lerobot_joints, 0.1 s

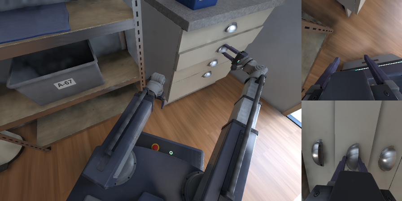R joints 19 131 130 90 -63 0, 846 -214 579, 71 70 0, 0 0 -100, 33. L joints -7 2 6 0 -90 0, 454 120 341, -1 0 -100, -12 -99 0, 80. Torso joints 90. Camera 29 21 1029, 54 17 -83, 30 -95 0
{"right_j1.pos": 18.6, "right_j2.pos": 131.4, "right_j3.pos": 129.8, "right_j4.pos": 89.9, "right_j5.pos": -63.3, "right_j6.pos": 0.0, "right_grip.pos": 42, "left_j1.pos": -7.1, "left_j2.pos": 2.2, "left_j3.pos": 6.0, "left_j4.pos": -0.1, "left_j5.pos": -90.3, "left_j6.pos": 0.0, "left_grip.pos": 100, "t1.pos": 90.3}

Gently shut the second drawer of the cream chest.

{"right_j1.pos": 18.0, "right_j2.pos": 133.7, "right_j3.pos": 132.2, "right_j4.pos": 89.9, "right_j5.pos": -63.1, "right_j6.pos": 0.1, "right_grip.pos": 0, "left_j1.pos": -7.1, "left_j2.pos": 2.2, "left_j3.pos": 5.9, "left_j4.pos": -0.1, "left_j5.pos": -90.3, "left_j6.pos": 0.0, "left_grip.pos": 100, "t1.pos": 90.5}
